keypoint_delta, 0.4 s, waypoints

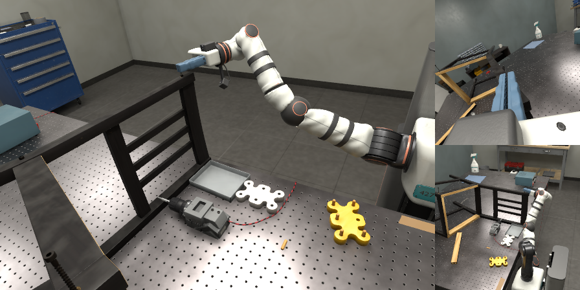R -129 273 806, -83 4 -55, -54 15 83, 3. Camera 627, -5 56 82, 100 10 0

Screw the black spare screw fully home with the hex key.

R510491471469525555482524552
